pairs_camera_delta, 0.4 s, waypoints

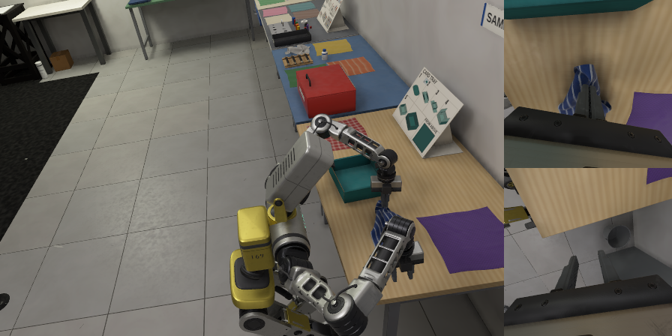R 456 328 1208, 24 78 59, 97 -21 -12, 36. L 533 143 1596, 13 85 51, 98 -2 -21, 1. Base. Camera 2006, -15 -79 -59

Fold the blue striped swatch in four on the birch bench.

R: position x=+0 y=+0 z=+0 | L: position x=+1 y=+1 z=+6 rotation rx=+0.9 ry=+0.0 rz=-0.3 grip=-1 | base forward=+0 left=+0 turn_left=+0.0
